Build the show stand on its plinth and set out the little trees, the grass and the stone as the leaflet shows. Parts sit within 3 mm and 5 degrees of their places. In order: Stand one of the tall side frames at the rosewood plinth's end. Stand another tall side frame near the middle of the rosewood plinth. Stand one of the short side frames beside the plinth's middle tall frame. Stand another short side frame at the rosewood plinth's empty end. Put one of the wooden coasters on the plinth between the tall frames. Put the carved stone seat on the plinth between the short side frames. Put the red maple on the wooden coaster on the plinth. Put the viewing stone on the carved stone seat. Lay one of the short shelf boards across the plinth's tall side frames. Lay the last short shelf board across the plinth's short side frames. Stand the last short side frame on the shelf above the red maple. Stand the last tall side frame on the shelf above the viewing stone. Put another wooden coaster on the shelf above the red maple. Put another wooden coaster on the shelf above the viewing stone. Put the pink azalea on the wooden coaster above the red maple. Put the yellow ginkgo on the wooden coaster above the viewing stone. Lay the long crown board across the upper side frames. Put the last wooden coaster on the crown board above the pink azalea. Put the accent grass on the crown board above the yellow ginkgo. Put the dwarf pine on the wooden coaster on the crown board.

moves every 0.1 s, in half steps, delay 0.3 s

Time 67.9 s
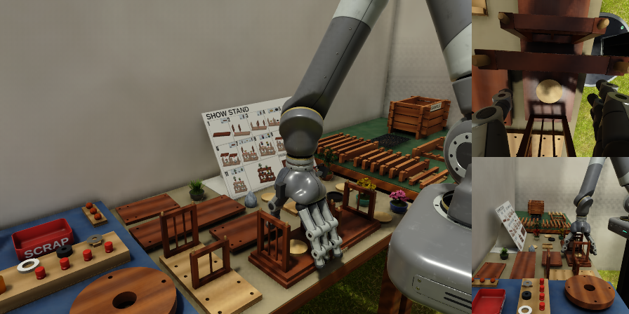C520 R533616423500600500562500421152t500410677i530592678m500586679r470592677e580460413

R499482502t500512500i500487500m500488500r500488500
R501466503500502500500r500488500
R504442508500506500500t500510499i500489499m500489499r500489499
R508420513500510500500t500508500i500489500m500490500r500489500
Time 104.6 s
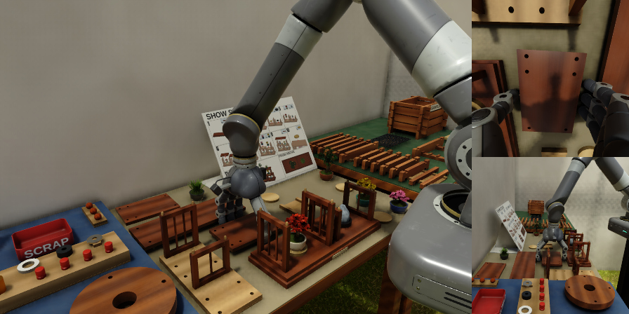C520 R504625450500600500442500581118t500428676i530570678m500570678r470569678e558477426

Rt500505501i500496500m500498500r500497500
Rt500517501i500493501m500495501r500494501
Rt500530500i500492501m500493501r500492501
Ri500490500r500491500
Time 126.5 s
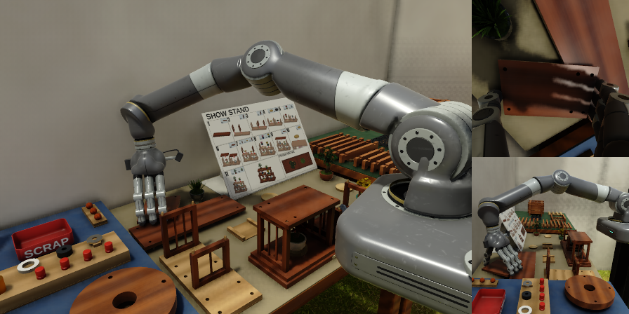C520 R437624479509599486511485402152t500398670i530593677m500593676r470591676e518523454

Rt500502501
hold
hold
R501500498t500501501
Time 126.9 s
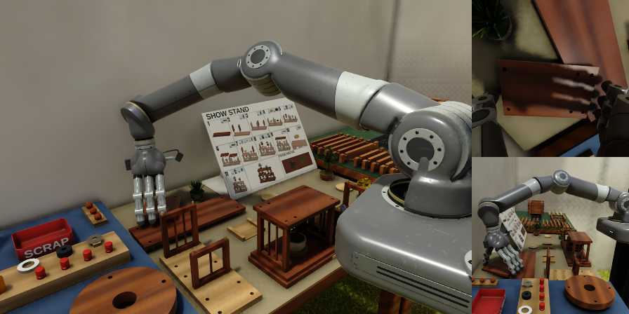C520 R437623479509599486511485402152t500394667i530602671m500602671r470602671e518523454

R501496498
R501492498
R501484498
R501476498
R500460500
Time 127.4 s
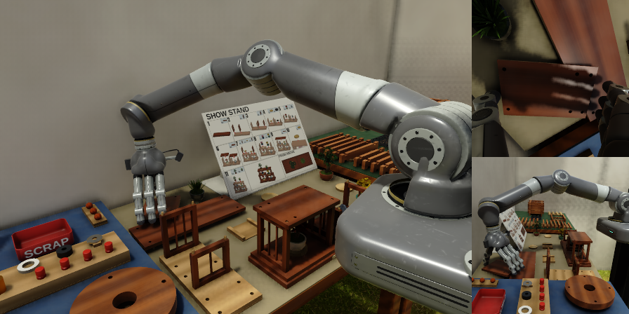C520 R437623478509599486511485402152t500396669i530602671m500602671r470602671e518522454

R500452500
R500468500
hold
hold
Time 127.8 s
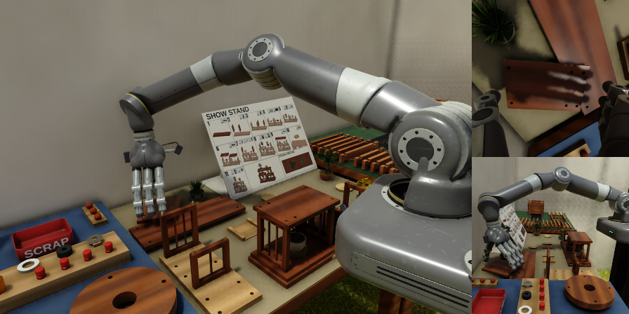C520 R437615478509599486511485402152t500396669i530602671m500602671r470602671e519518453

hold
hold
Rt500502501i500498501m500498501r500498501
Rt500505504i500494504m500494504r500494504
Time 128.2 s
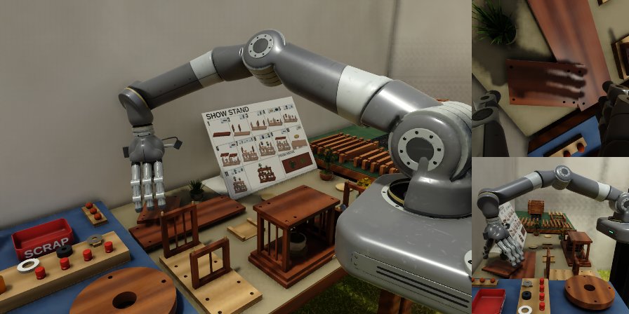C520 R437614478509599486511485402152t500396669i530602671m500602671r470602671e519517453

Rt500509506i500491506m500491506r500490506
Rt500510506i500490506m500490506r500490506
hold
hold
hold
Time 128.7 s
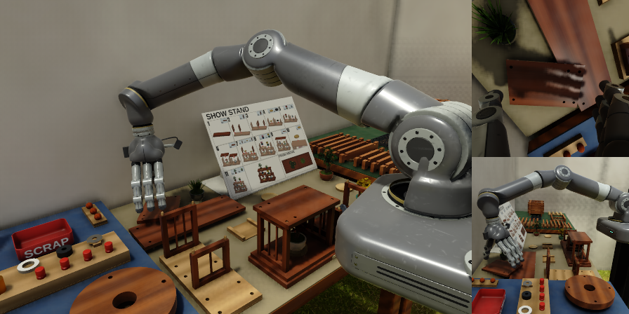C520 R437614478509599486511485402152t500402673i530595676m500595676r470594676e519517453

Rr500499501
R500496500t500505500i500495500m500495500r500494500
R502488501500506500500t500513500i500487500m500487500r500487500e509496505
R502478501502516501500m500488500r500488500
R503476503504528499500t500511500i500489500m500489500r500488500
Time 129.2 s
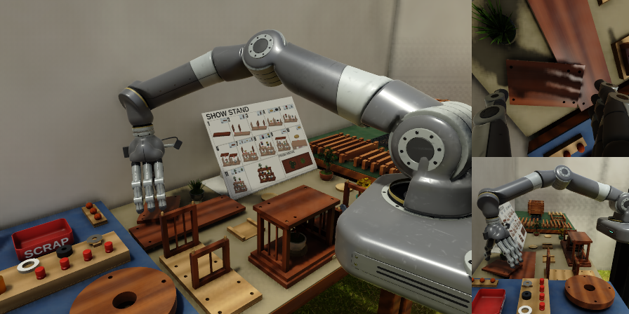C520 R437613478509599486511485402152t500408676i530590678m500590678r470589678e519517453

R501478503504538499500t500508500i500496500m500495500r500495500
R502478507506548500500t500507500i500496500m500495500r500495500
R504476508507554498500i500496500m500496500r500497500
R504474508508556496500t500500499
